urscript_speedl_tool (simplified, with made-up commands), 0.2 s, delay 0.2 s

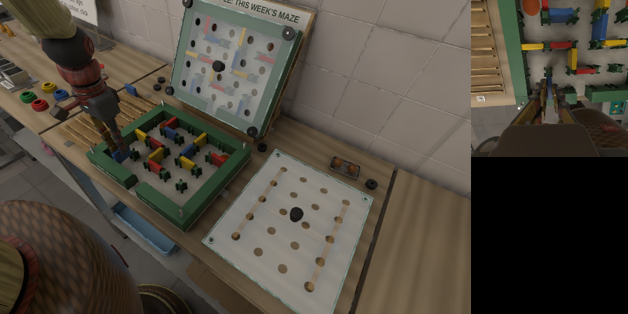R -298 506 461, 4 100 -2, 82 -5 -57, 12. Base. Camera 1453, 4 76 65, 100 -5 0

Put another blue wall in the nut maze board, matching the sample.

speedl(in_tool([0.000, -0.003, 0.023, 0.00, 0.00, 0.00]), a=5)
rq_move(239)
set_base([0.000, 0.000, 0.00])
